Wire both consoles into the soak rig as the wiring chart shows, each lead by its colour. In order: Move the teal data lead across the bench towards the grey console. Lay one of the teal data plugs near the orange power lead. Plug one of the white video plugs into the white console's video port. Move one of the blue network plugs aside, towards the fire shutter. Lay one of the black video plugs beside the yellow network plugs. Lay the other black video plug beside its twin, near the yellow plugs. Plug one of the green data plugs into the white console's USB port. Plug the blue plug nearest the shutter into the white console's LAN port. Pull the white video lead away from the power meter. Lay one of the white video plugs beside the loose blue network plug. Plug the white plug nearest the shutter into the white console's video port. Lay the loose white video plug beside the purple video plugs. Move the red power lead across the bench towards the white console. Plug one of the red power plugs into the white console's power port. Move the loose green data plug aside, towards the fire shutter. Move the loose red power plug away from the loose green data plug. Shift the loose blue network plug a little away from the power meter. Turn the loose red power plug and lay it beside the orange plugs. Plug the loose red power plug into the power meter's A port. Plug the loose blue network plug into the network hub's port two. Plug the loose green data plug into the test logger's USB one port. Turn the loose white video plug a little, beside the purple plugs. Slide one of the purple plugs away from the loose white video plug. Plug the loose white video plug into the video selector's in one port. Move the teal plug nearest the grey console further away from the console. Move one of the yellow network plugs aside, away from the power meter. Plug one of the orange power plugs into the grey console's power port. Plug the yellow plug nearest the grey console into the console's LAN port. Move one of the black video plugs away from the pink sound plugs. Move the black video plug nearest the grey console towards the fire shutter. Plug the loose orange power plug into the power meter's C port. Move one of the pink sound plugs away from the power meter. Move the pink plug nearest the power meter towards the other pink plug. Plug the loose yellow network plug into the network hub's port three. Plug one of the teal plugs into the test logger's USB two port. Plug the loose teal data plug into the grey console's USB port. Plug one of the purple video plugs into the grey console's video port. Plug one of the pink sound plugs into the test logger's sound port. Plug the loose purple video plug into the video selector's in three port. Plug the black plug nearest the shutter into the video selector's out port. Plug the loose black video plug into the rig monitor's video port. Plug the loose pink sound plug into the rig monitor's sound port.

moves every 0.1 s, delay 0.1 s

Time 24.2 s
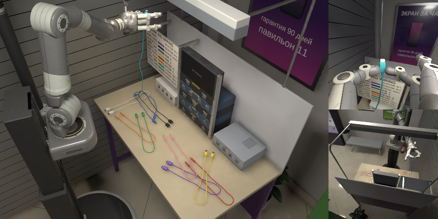C543 R475672614569509571572499430009t500481658i530595677m500514660r470600674e398615485

R514463486502517498500
R512468486501515498500
R509475488501513499500
R506482492501509499500
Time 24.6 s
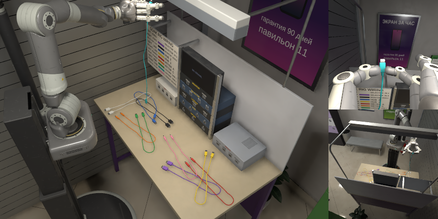C543 R481656607585504552553499415009t500481658i530595677m500514660r470600674e390615485

hold
Rt500505497m500492496r500498500
R500499500t500503499m500494498
Rt500503498i500501499r500498500
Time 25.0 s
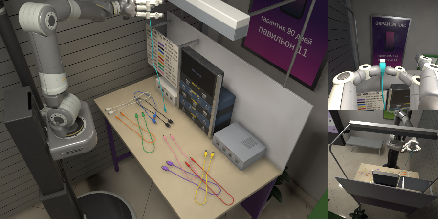C543 R483652605589503546546500411009t500481658i530595677m500514660r470599675e392615485

Ri500502499r500498501
R500500500r500499500
hold
hold
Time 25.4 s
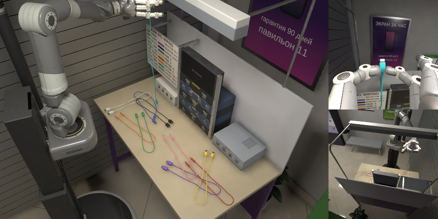C543 R483651605589503546546500411009t500481658i530596676m500513660r470597675e392615485

hold
Ri500501499r500501500
hold
hold
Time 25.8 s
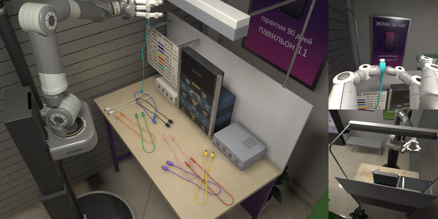C543 R483652605589503546546500411009t500481658i530597676m500513660r470597675e392615485

hold
hold
hold
hold
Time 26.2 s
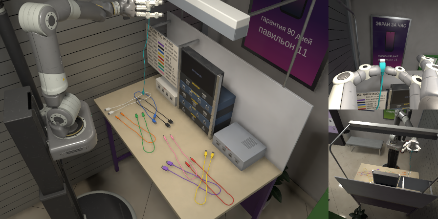C543 R483652605589503546546500411009t500481658i530597675m500513660r470597675e392615485

hold
hold
hold
hold
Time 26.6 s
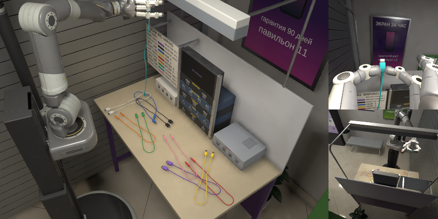C543 R483651605589503546546500411009t500481658i530597675m500513660r470597675e392615485

hold
hold
hold
hold
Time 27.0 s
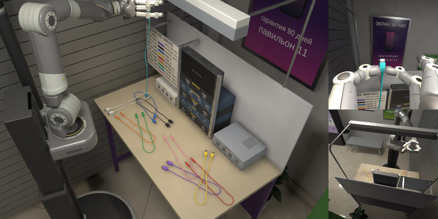C543 R483651605589503546546500411009t500481658i530597675m500513660r470597675e392615485

Rt500503499m500494496
hold
hold
hold
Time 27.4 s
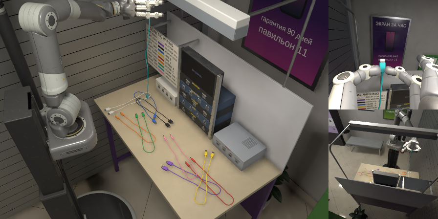C543 R483651605589503546546500411009t500481658i530597675m500513660r470597675e392615485

hold
hold
hold
hold
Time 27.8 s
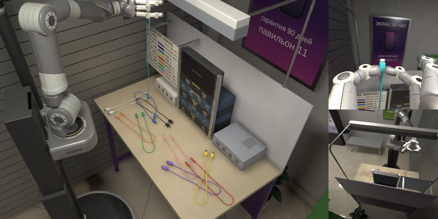C543 R483651605589503546546500411009t500481658i530597675m500513660r470597675e392615485

hold
hold
hold
hold
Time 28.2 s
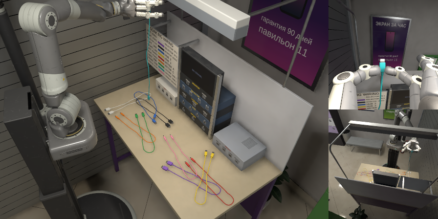C543 R483651605589503546546500411009t500481658i530597675m500513660r470597675e392615485

hold
hold
hold
hold
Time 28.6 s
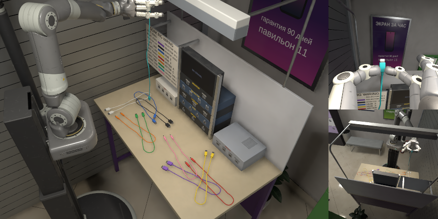C543 R483651605589503546546500411009t500481658i530597675m500513660r470597675e392615485

hold
hold
hold
hold
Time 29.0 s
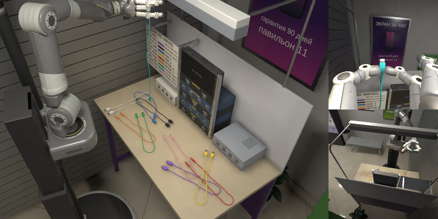C543 R483651605589503546546500411009t500481658i530597675m500513660r470597675e392615485

hold
hold
hold
hold
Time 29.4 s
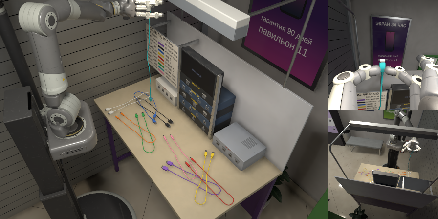C543 R483652605589503546546500411009t500481658i530597675m500513660r470597675e392615485

hold
hold
hold
hold
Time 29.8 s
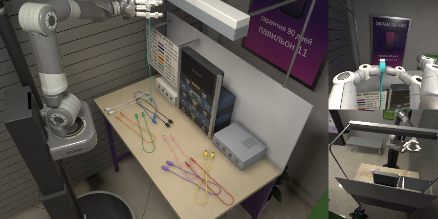C543 R483651605589503546546500411009t500481658i530597675m500513660r470597675e392615485

hold
hold
hold
hold
